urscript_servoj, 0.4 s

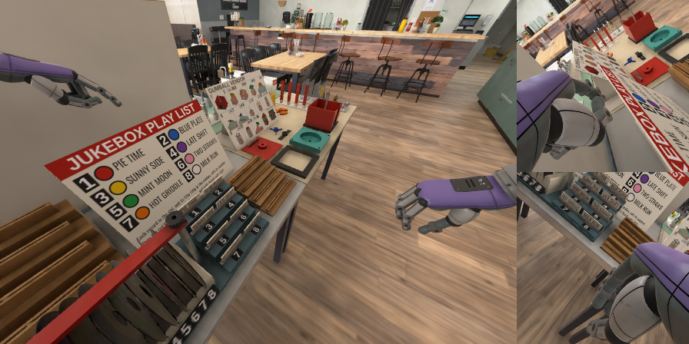R joints 76 87 -44 114 115 -65 -50, 416 -298 169, 0 0 -100, 34 94 0, 14, tips 16 32 125, 21 61 126, 4 61 126, -13 62 122. L joints 100 77 -39 81 101 -77 -26, 537 447 322, 15 -9 -98, -87 46 -18, 0, tips 32 -78 95, 29 -110 122, 5 -40 64, -10 -37 59. Torso joints 349. Base. Head 6 42. Camera 192 9 495, 73 8 -67, 11 -99 0
servoj([1.3233, 1.5100, -0.7625, 1.9837, 2.0127, -1.1372, -0.8679]) # right
rq_move(218) # right
set_thumb([0.016, 0.032, 0.125]) # right
set_index([0.021, 0.061, 0.126]) # right
set_middle([0.004, 0.061, 0.126]) # right
set_ring([-0.013, 0.062, 0.122]) # right
servoj([1.7489, 1.3466, -0.6741, 1.4122, 1.7712, -1.3371, -0.4481]) # left
rq_move(255) # left
set_thumb([0.032, -0.078, 0.095]) # left
set_index([0.029, -0.110, 0.122]) # left
set_middle([0.005, -0.040, 0.064]) # left
set_ring([-0.010, -0.037, 0.059]) # left
set_torso([0.349])
set_base([0.000, 0.000, 0.0000])
set_head([0.1070, 0.7392])

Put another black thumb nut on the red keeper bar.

servoj([1.3240, 1.5112, -0.7617, 1.9849, 2.0141, -1.1376, -0.8676]) # right
servoj([1.7296, 1.1969, -0.6594, 1.0567, 1.7181, -1.3222, -0.7279]) # left
set_thumb([0.033, -0.078, 0.094]) # left
set_head([0.1059, 0.7376])
